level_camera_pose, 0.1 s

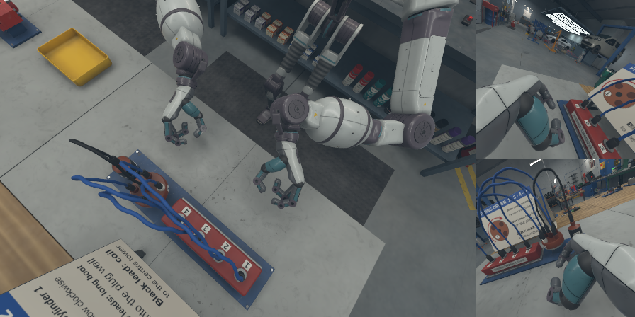R -100 641 286, 44 59 -68, -84 0 -54, 13, tips 24 34 133, 26 82 135, 9 54 93. L 128 597 97, -58 54 -61, -74 -3 67, 14, tips 25 -34 133, 26 -82 135, 8 -54 92. Base. Camera 719, 8 94 33, 100 -8 0
R475660321544559432416500446013t500500500i500500500m500500500 L532649274442554439426497567014t500500500i500500500m500500500 B500500500

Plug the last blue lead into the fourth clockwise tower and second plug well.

R475661322544559432416501446013t501499500 L533650275442554439426496567014
